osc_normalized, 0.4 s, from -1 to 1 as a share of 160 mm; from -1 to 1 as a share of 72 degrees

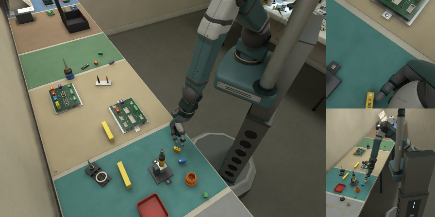R 154 434 64, -47 47 -74, 73 -27 -63, 15, tips 15 26 124, 15 68 126, 6 43 74. Base. Camera -47 902 849, 35 -57 -75, -85 -53 1

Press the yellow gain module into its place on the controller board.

[0.004, 0.023, 0.002, 0.045, -0.134, 0.381, 0.68, 0.000, 0.000, 0.000, 0.000, 0.000, 0.000, 0.000, 0.000, 0.000, 0.000, 0.000, 0.000]
